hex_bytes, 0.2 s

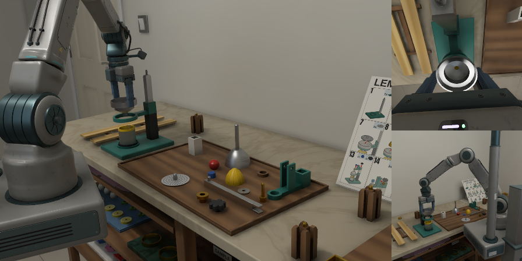R -261 312 1371, 1 100 0, 61 -1 -79, 87. Camera 486, -2 30 95, 100 6 0

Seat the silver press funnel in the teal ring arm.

7FC7E08BA80080080043C
